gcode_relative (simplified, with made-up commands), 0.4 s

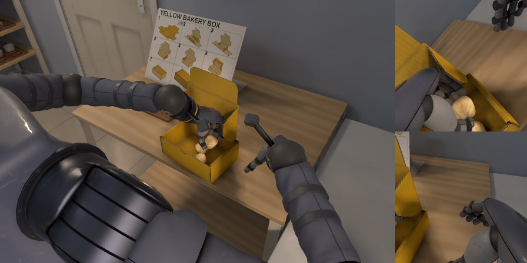R 511 -216 910, 7 53 -85, 99 -17 -2, 84, tips 14 -2 124, 21 96 125, 4 96 125, -12 97 122, -27 97 106. L 521 -61 889, 4 -1 -100, -95 32 -4, 37, tips 14 -19 124, 21 -71 125, 4 -71 125, -12 -64 122, -27 -66 109. Base. Camera -24 -417 1500, 60 45 -66, 56 -82 -5

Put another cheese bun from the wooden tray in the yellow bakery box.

T2 G91 G1 X7.4 Y-1.3 Z-41.2 A0.0 B0.0 C0.0 S21.7
